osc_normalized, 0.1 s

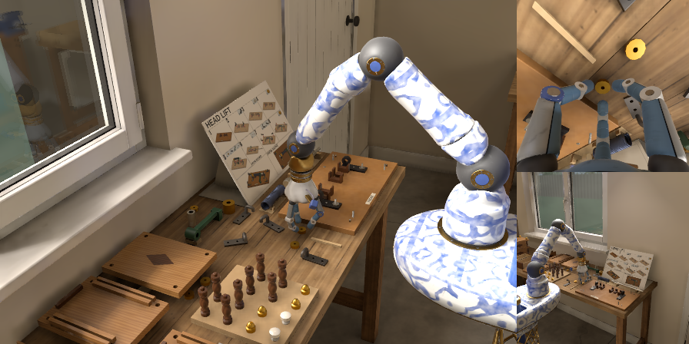R 506 3 32, 0 0 -100, 97 26 0, 33, tips 0 -24 146, 21 12 147, -22 12 147. Base. Camera -14 1174 893, 43 -77 -47, -88 -46 -5

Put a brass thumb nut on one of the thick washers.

[0.001, 0.001, -0.026, 0.000, 0.000, 0.000, 0.54, 0.000, 0.000, 0.000, 0.000, 0.000, 0.000, 0.000, 0.000, 0.000, 0.000, 0.000, 0.000]
